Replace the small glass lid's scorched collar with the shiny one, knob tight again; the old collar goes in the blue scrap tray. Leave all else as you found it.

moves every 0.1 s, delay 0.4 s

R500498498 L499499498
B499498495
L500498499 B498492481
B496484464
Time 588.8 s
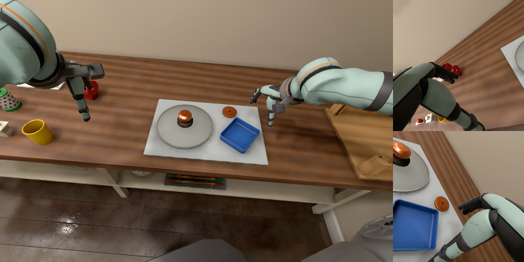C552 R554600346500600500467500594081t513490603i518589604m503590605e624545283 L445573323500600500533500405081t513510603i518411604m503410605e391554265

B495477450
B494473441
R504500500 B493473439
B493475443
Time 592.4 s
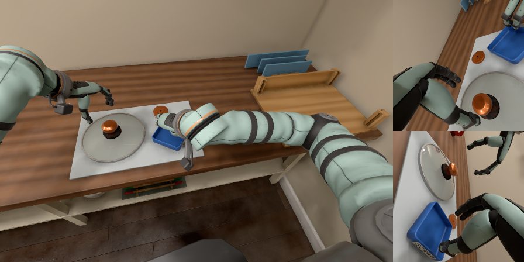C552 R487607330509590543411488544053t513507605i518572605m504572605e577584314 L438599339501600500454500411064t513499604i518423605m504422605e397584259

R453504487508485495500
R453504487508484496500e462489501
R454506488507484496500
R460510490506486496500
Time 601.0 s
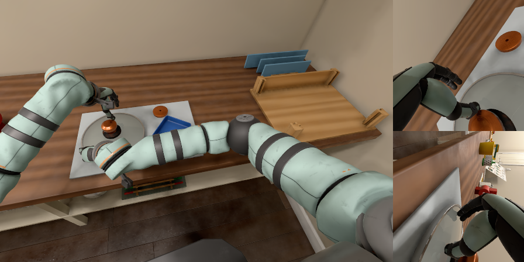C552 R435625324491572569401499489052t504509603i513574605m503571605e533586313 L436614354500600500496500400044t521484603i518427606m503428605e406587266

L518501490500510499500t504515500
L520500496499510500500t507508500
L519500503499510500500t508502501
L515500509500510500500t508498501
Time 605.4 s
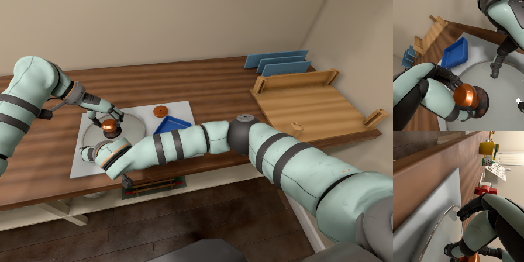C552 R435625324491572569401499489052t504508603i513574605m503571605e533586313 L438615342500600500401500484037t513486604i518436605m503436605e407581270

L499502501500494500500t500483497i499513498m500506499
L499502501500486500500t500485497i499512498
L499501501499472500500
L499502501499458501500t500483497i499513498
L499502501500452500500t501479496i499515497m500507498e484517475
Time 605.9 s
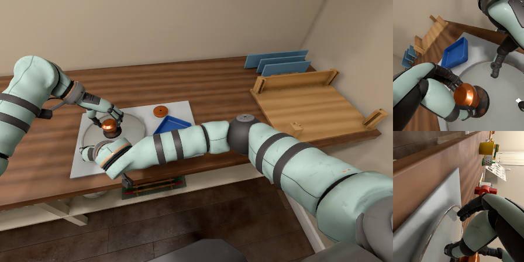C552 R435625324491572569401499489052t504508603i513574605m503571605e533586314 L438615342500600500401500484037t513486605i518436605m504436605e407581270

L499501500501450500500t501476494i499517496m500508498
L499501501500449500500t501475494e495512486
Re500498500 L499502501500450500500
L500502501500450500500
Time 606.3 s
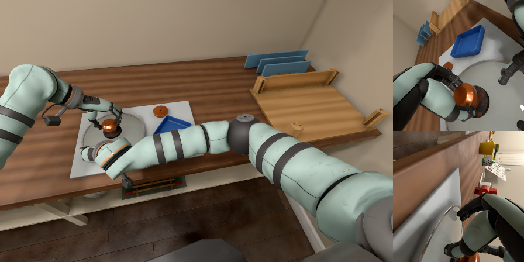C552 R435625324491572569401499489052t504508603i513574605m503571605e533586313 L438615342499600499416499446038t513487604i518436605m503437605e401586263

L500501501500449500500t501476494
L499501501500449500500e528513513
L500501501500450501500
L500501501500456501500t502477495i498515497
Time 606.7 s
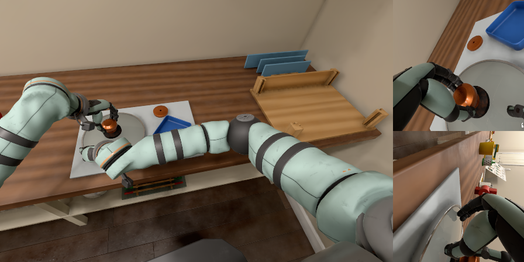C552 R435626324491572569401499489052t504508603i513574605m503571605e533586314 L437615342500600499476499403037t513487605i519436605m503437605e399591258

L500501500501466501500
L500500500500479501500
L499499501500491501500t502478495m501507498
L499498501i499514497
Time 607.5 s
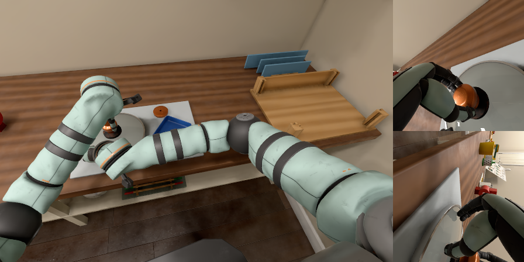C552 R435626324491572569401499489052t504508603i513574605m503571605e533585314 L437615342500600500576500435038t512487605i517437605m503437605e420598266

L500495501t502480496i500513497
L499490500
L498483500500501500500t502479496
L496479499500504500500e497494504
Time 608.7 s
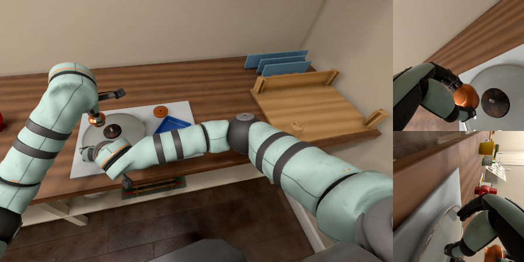C552 R435626324491572569401499489052t504508603i513574605m503571605e533585314 L431605339500600500561500421038t512487605i518437605m503437605e412595264

R501480502488509502500t501499500i501500500m500501500 L483496490500518500500
R501484505487510503500t500498500i500502500m500502500 L483497490500518500500
R502488510486511503500t500492500i500508500m500508500 L483497491500518500500
R502491512486511503500t500491500i500509500m500508500 L483498492500517500500m501507498
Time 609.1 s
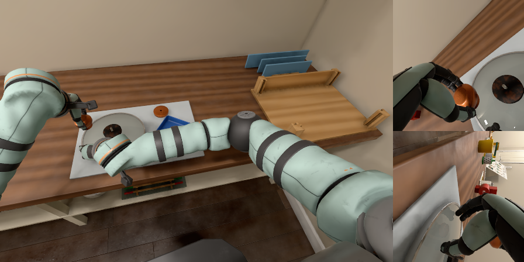C553 R436623324494575566400499491052t511507604i517572605m503571605e534584313 L424605335500600500536500407038t512487605i518437605m503437605e401594254

R502492513486511503500 L483498492500516500500
R503493514486511503500m500503500 L485498493500515500500
R503494514486511503500 L490497494500511500500m500507498
R503494514486511503500 L495498496500507500500
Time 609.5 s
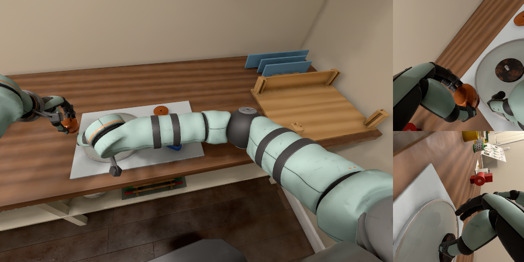C552 R437617326499586551400495507057t512505604i518574605m503574605e533582314 L416604331500600500509500400038t513487604i518437605m503437605e393592247

R503494515487511503500 L499499498
R503494515487511503500
R503494513487511503500
R503495512488510502500
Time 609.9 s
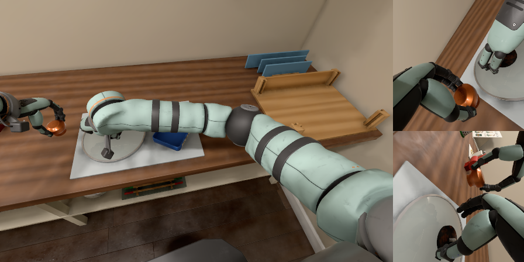C552 R437614332502595530403495525070t512498604i518581605m503580605e533580315 L409603328500600500488500401038t514487604i518437605m504437605e389591241

R503497509492506502500 L501498499
R502497505495504501500
hold
Lt501479496
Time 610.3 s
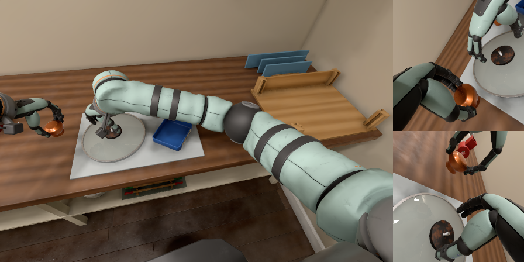C552 R438612338501600509409497542070t512498604i518581605m503581605e531578315 L408603328500600500485500401038t514487604i518437605m503437605e388591241

hold
hold
hold
hold
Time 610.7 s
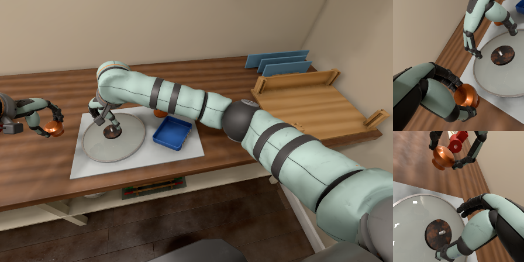C552 R438612340501600500412501548070t512498604i518581605m503581605e531577315 L408603328500600500485500401038t514487604i518437605m503437605e388591241

L503498498
L503497498
hold
R502499499500500501500 L501498499
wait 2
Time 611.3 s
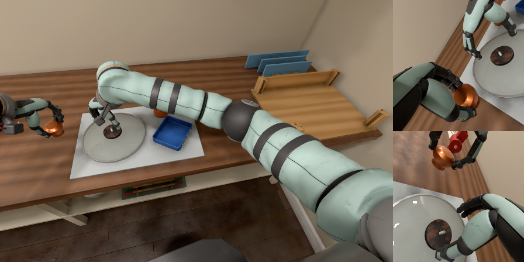C552 R438612340501600500412501548070t512498604i518581605m503581605e531577315 L409603328500600500485500401038t513487605i518437605m503437605e388591241

R500503499
R499510499
R500516499
R501519498t500503500i500498500m500499500
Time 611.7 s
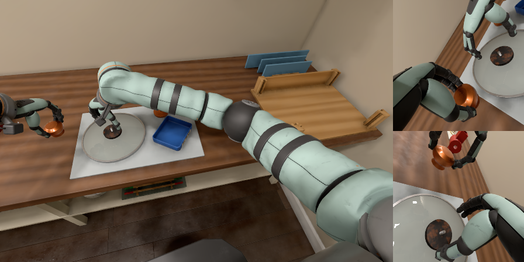C552 R438612340500600500412500548070t512498604i518581605m503581605e531578315 L409603328500600500485500401038t513487605i518437605m503437605e388591241

R501516498t500509500i500492500m500493500
R501511499t500513500i500488500m500488500
R502505500t500506500i500489500m500489500
Rt500501500i500495500m500495500
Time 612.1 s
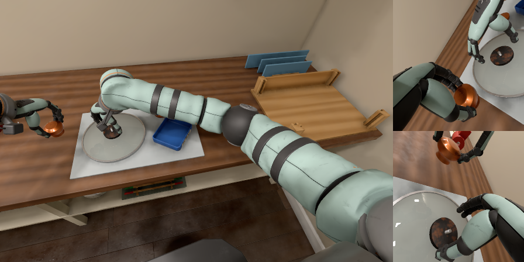C552 R438618340500600500412500548070t512498604i518581605m503581605e531580314 L409603328500600500485500401038t513487605i518437605m503437605e388591241

Rt500504500m500499500
R501499499t501519498i500490499m500496499
Rt502531494i499482497m500492498
Rt503535492i499479496m501489498
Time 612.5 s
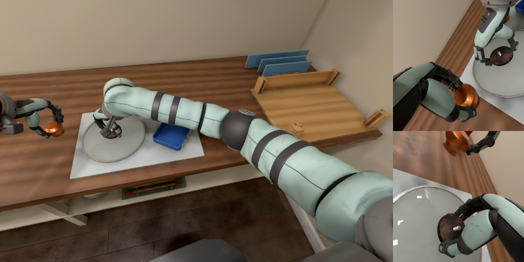C552 R438622340500600500412500548052t513506604i518570605m503571605e530582313 L409603328500600500485500401038t513487605i518437605m503437605e388591241

Rt502532493m501489498
R501495500t501527494i499482497m501490498
R501489500t501524496i500485498m500492499 Lt500479496
R501483499t501519497i500488498m500494499
R502481499t500516498i500490499m500495499
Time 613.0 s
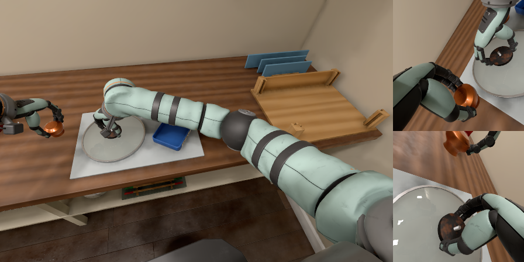C552 R438622340500600500412500548048t513509604i518569605m503570605e530582313 L408603328500600500485500401038t513487605i518437605m503437605e388591241

R510482500500504500500t500513499i499492500e507491507
R521484500500508500500t500512499m501496499
R532490501500512500500
R539496502500515500500t501517499i499490499m501494500
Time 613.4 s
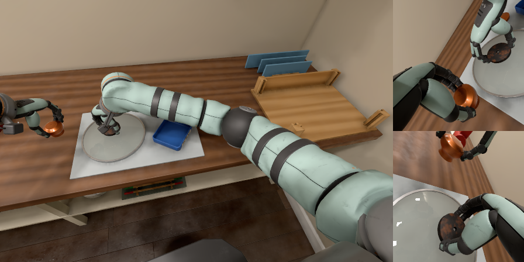C552 R438617340500600500412500548048t513509604i518569605m503570605e531581314 L409603328500600500485500401038t512487605i518437605m503437605e388591241

R542500502500516500500t501521497i499487498m500493499
R543501502500516500500t501522497i499486498m500492499
R543502502499516499500
R542502501499516499500
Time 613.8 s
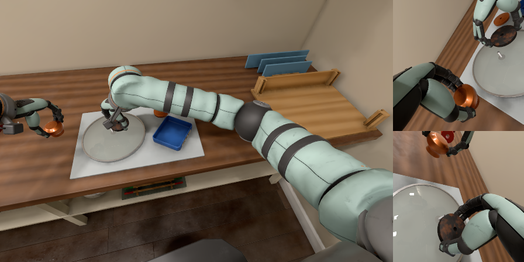C552 R448613341500600500420499560049t513508604i518569606m504570605e538579317 L409603328500600500485500401038t512487605i518437605m503437605e388591241

R542501502500516499500
R542501502500517500500 Lt503479496
R539503502500516500500
R535505501499513499500
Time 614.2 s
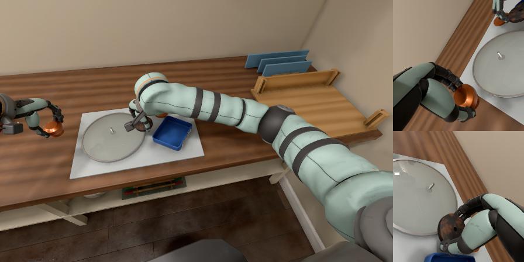C552 R466613342500600500437500578048t513509605i518569605m503570605e553583318 L408603328500600500485500401038t512487605i518437605m503437605e388591241

R523507500499509499500
R509509500t501520497i500487498m501493499
R502507500
hold
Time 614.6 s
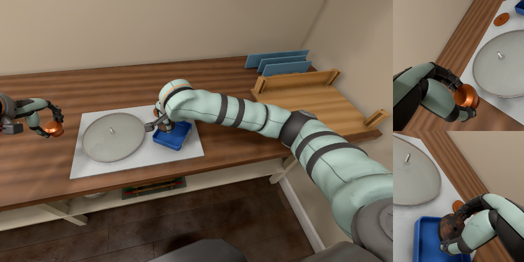C552 R483615343499600501457499590048t513509605i518569605m503570605e566585316 L408603328500600500485500401038t513488605i518437605m503437605e388591241

hold
hold
R500503499
R500508500
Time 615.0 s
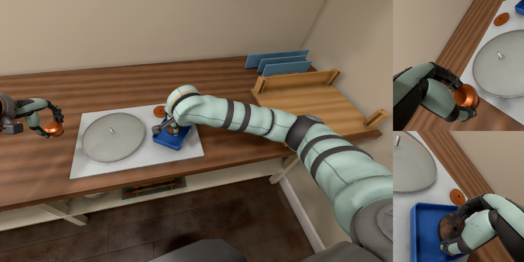C552 R487618343500600500462500593048t513508605i518569605m504570605e570586315 L408603328500600500485500401038t513488605i518437605m503437605e388591241

R500512500
R500514499
R501511499
R501506499t501515498i499491499m500495499
R501503499t500505500i500497500m500498500
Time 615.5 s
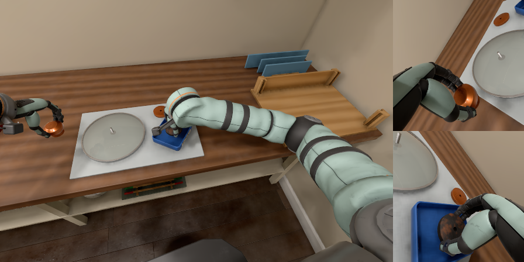C552 R487620344500600500462500593048t513508605i518568605m504570605e570587314 L408603328500600500485500401038t513488605i518437605m503437605e388591241

Rt500499500i500501500m500501500
Rt500499500i500501500m500501500
Rt500499500i500502500m500502500
Rt500498500i500502500m500503500
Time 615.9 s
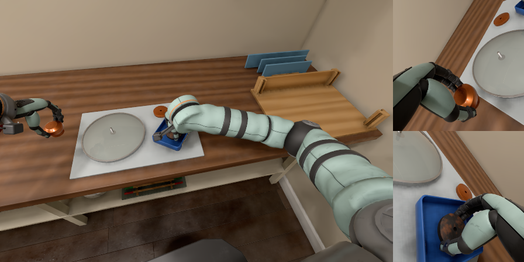C552 R487626344500600500462500593048t513508604i518569605m504570605e570590313 L408603328500600500485500401038t513488605i518437605m503437605e388591241

Rt500495500i500506500m500505500
Rt500496500
R500498499t500498500i499503500
hold
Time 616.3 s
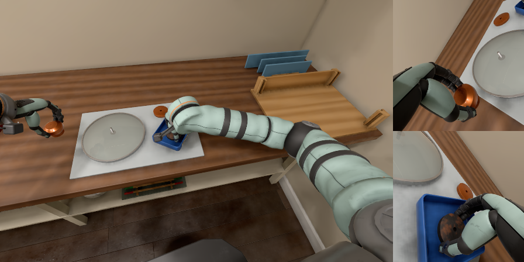C552 R487626344500600500462500593052t513506604i519571605m504571605e570590312 L408603328500600500485500401038t513488605i518437605m503437605e388591241

hold
hold
R501492499
R501485500t500497500i500503500m500503500
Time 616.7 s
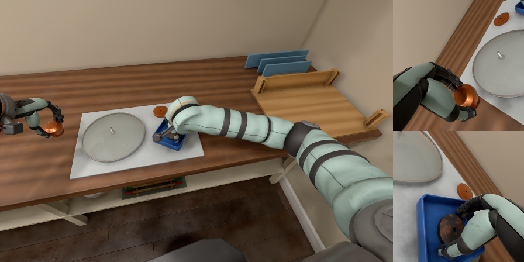C552 R487626344500600500462500593061t512502605i518576605m503576605e570590313 L408603328500600500485500401038t513488605i518437605m503437605e388591241

R498478504500497500500t500496500i500505500m500505500
R495474509500493500500i500504500m500504500
R492483517500489500500
R489494523500485500500
R487499526501483500500
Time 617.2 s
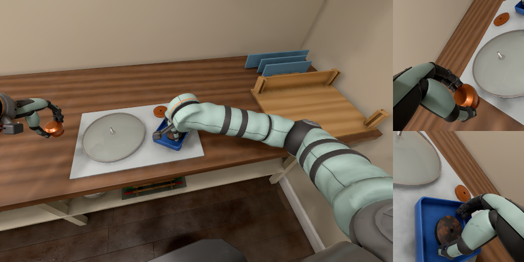C552 R487623344500600500462500593063t512502605i518577605m503577605e570589313 L408603328500600500485500401038t513488605i518437605m503437605e388591241

R487499526501483501500
R487499526500482501500
R488499526500482501500
R489499524501484501500
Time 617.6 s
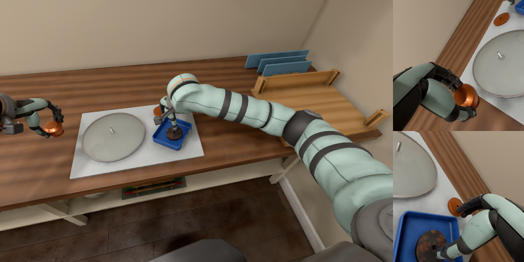C552 R483617351501600500448501585070t512498604i518580606m503581605e568584317 L408603328500600500485500401038t513488605i518437605m503437605e388591241

R490500521501486500500 Lt501478496m501507498
R492500515501490500500
R495499509501494501500
hold
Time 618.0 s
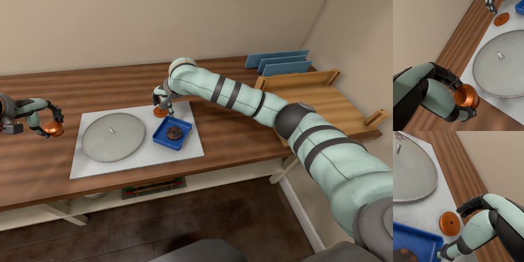C552 R477617363500600499427501568070t512498605i518580606m503581605e562580319 L408603328500600500485500401038t513488605i518437605m503437605e388591241

R501498500
R502498499500500500500
R501498499
Lt502479496
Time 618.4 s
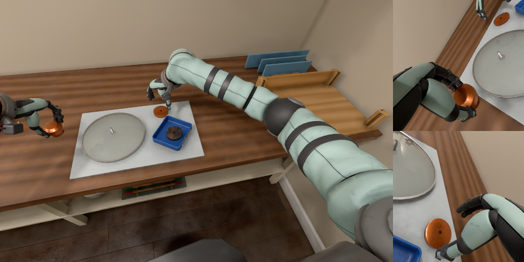C552 R473618370500600500417500555070t512498605i518580606m503581605e556578320 L409603328500600500485500401038t513487605i518437605m504437605e388591241

hold
hold
R501500498500498500500
R500503497500496500500
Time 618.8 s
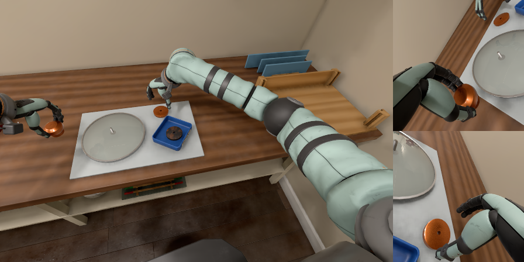C552 R473618371500600500416500555070t512498605i518580606m503581605e556578320 L408603328500600500485500401038t513487605i518437605m504437605e388591241

R499509497500495500500
R499514496500494500500
R500516497500496500500
R501515498t500503500i500498500m500497500
R501511499t500508500i500492500m500492500
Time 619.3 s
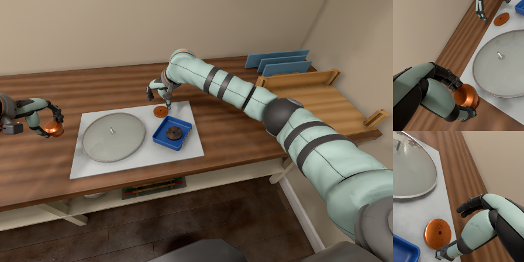C552 R473619370500600500415500552070t512498605i518580606m503581605e555579320 L408603328500600500485500401038t513487605i518437605m504437605e388591241

R501507499t500512500i500489500m500488500
R501503498t500507500i500494500m500493500
Rt501507500i500497500m500498500
Rt501519498i500489499m500493499
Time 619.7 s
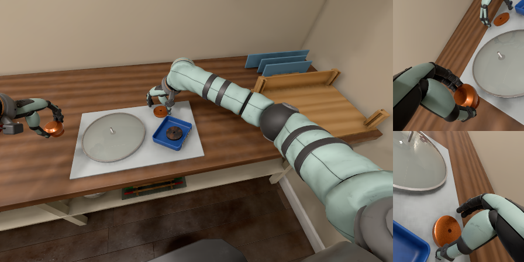C552 R473626370500600500412500548069t512499605i518580606m503580605e554582318 L408603328500600500485500401038t513487605i518437605m504437605e388591241

Rt502531493i499480497m500489498
Rt502532493i499478497m500488498
Rt503534491i499476496m501486498
Rt503531492i500477496m501487498
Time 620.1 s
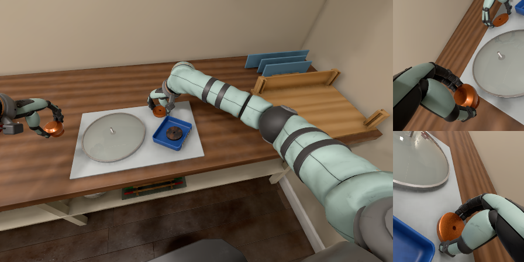C552 R473628370500600500412500548052t513508605i518572606m503573605e554583318 L408603328500600500485500401038t513487605i518437605m504437605e388591241

Rt502527494i500482497m501489498
R501495499t502523496i499485498m501491499
R501489499t501518497i499487499m501493499
R499477497t501515498i499490499m500494499
R495467494t501513498i499492499m500495499
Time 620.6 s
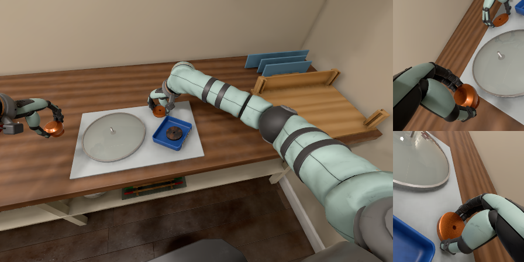C552 R473628370500600500412500548048t512510605i518570605m503570605e554583318 L408603328500600500485500401038t513487605i518437605m504437605e388591241

R483470484t501513499i499491500
R470482473t501516498i499489499m501494499
R463490467t501520497i500487499m501493499
R461493465t502524496i500485498m500492499
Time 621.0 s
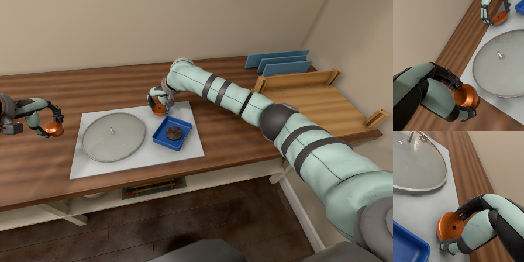C553 R472623369500600500412500548049t512509604i518570605m503571605e555581318 L408603328500600500485500401038t513487605i518437605m504437605e388591240

R461493465
R462493466i499485498
R466494469t502523496m501492499
R471496473t502522497i499486498
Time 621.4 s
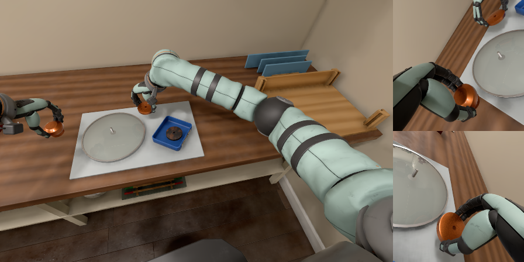C552 R461615359500600500412500548049t512509604i518570605m504571605e548578319 L408603328500600500485500401038t513487605i518437605m504437605e388591241

R481501482
R492506492t502520497i499487499m500493499
R499505497t502519497i499488499m500494499
Ri499489499
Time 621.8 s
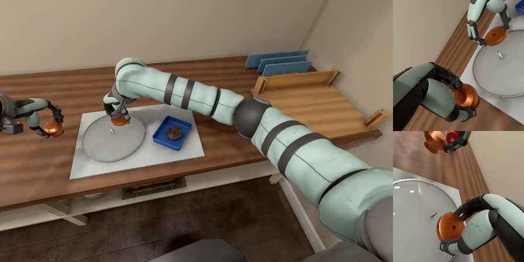C552 R444613345500600500412500548048t512509604i518570605m503570605e536577317 L409603328500600500485500401038t513487605i518437605m504437605e388591241

Ri499488499
hold
hold
R502499500
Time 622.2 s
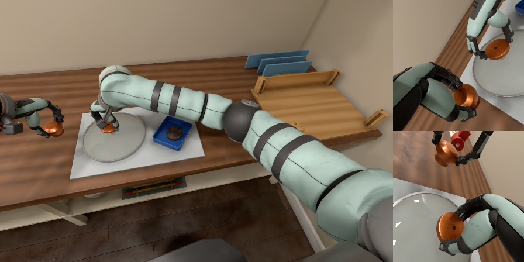C552 R438615340500600500412500548049t513509604i518570605m503570605e531578315 L409603328500600500485500401038t513487605i518437605m504437605e388591241

hold
R502501500
R501503500
R501503499
R502503499t500519497
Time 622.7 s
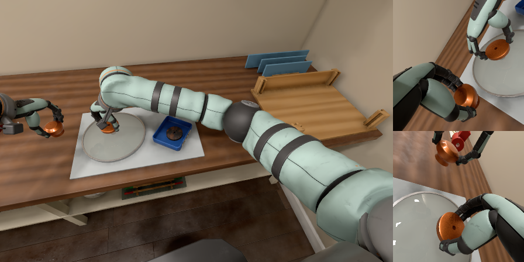C552 R438615340500600500412500548049t513509604i518570605m503570605e531578315 L409603328500600500485500401038t513487605i518437605m504437605e388591241

R502504499
R501504499
R501503499
R501503499
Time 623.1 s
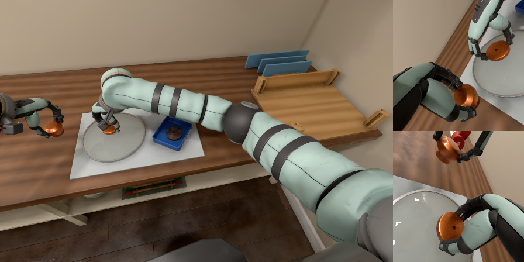C552 R438617341500600500412500548049t513509604i518570605m503570605e531579315 L409603328500600500485500401038t513487605i518437605m504437605e388591241

R502503499
R502503499
R501503500
R501503499
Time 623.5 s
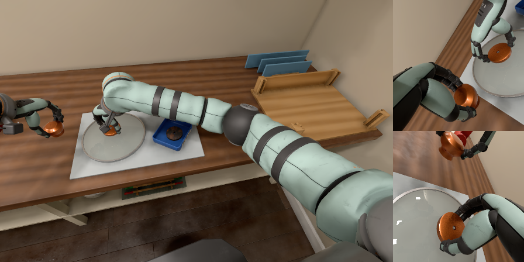C552 R438619341500600500412500548049t512509604i518570605m503570605e531580314 L409603328500600500485500401038t513487605i518437605m504437605e388591241

R502502499
hold
Lt503479496
hold
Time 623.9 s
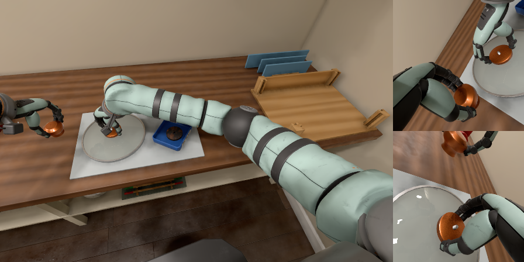C552 R438621341500600500412500548049t512509604i518570605m503570605e531581314 L409603328500600500485500401038t513487605i518437605m504437605e388591241

Rt501516498i499489499m501494499
Rt500507500i500495500m500497500 L503498500500499500500t502477495
Rt500499500i500501500m500501500 L505499501500496500500
Rt500499500 L509499503500492500500
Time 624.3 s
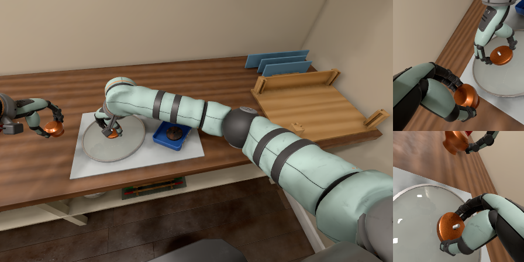C552 R438622341500600500412500548049t512509604i518570605m503570605e531581314 L409603328500600500485500401038t513487605i518437605m504437605e388591241

R501498499i500501500m500501500 L514499505500489501500
R501493499t500499500i500501500m500502500e499494502 L517500506500486501500
R502486499t500497500i500504500m500504500 L518500507500484500500t501478496
R511482495t500490500i500509500m500509500 L519500507500483500500
